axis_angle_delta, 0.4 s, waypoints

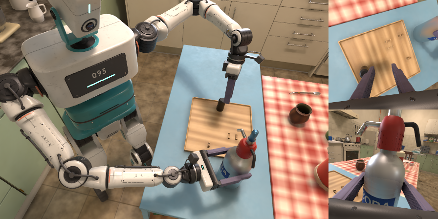R 581 275 949, 37 92 -11, 93 -37 0, 96. L 350 457 970, 22 -18 -96, 45 -85 27, 49. Base. Camera 695 -151 1677, -50 38 -78, 60 80 0

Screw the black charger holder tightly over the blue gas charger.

right position: 0.0 0.0 0.0; rotation: -0.31 -0.27 -0.91 0.2; gripper: 8.6
left position: -4.4 3.5 -3.8; rotation: 0.39 0.62 0.68 21.9; gripper: 4.9
base: -0.1 0.0 0.0
